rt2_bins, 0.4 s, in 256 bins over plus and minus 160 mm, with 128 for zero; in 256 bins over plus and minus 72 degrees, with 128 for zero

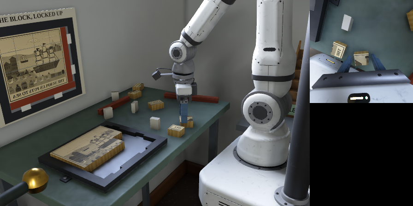R 332 15 37, -1 0 -100, 62 -78 0, 60. Base. Camera -201 803 461, 60 -71 -37, -78 -63 -4

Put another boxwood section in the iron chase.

0 127 128 122 128 128 128 115 128 128 128
